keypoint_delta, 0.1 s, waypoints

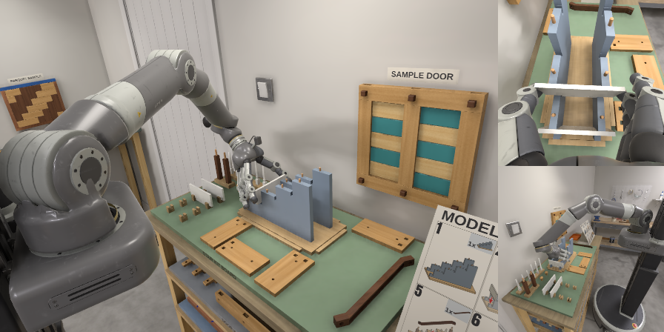R 12 526 990, 49 69 -53, -75 2 -66, 134, tips 0 -81 176, 30 95 177, 0 75 178, -30 95 176. Base. Camera 647, -4 41 91, 99 11 0

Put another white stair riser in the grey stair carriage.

R501503500490501491510500510t500519503i500500500m500472502r500500500 B501500500
